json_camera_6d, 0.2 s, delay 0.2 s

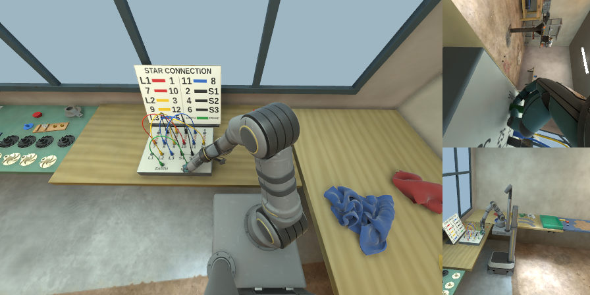R -160 81 684, -59 7 81, -61 61 -50, 1, tips 12 28 90, 15 46 94, 5 37 53. Base. Head 0 57. Camera 664, 0 -54 -84
{"arm": {"position": [-0.160, 0.081, 0.684], "rotation": [0.527, 0.788, 0.319, -0.615, 0.612, -0.497], "gripper": 0.001, "thumb": [0.012, 0.028, 0.090], "index": [0.015, 0.046, 0.094], "middle": [0.005, 0.037, 0.053]}, "base": [0.000, 0.000, 0.000], "head": [-0.002, 0.999]}

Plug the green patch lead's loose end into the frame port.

{"arm": {"position": [-0.156, 0.080, 0.682], "rotation": [0.526, 0.788, 0.320, -0.616, 0.613, -0.495], "gripper": 0.005, "thumb": [0.012, 0.026, 0.090], "index": [0.015, 0.049, 0.093], "middle": [0.005, 0.038, 0.053]}, "base": [0.000, 0.000, 0.000], "head": [-0.003, 0.999]}
